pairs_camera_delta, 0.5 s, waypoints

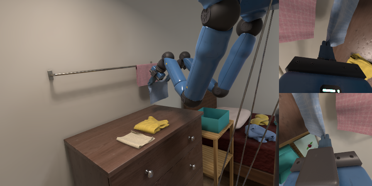R 218 -105 1228, -43 65 62, -57 -73 37, 2. L 76 -68 1089, -44 65 62, 57 74 -37, 2. Base. Camera 558, -10 -98 -18

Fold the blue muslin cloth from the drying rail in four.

R: position x=-26 y=+25 z=+20 rotation rx=-1.5 ry=+0.4 rz=-1.6 grip=-2 | L: position x=-25 y=+26 z=+21 rotation rx=-1.3 ry=+0.7 rz=-1.7 grip=-2 | base forward=+0 left=+0 turn_left=+0.0
